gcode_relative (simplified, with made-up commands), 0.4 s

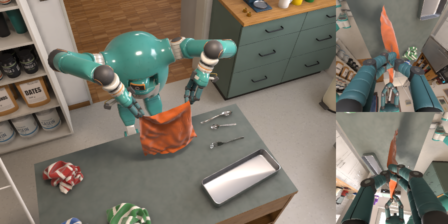R 557 -116 1199, 14 43 -89, -99 -1 -16, 0, tips 0 -2 145, 12 0 145, -12 0 146. L 556 101 1200, 15 -42 -89, 99 0 17, 0, tips 0 1 144, 12 2 146, -12 -1 146. Base. Camera 1326 -253 2101, -62 21 -76, 33 95 -1

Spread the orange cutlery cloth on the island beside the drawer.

G4 P0
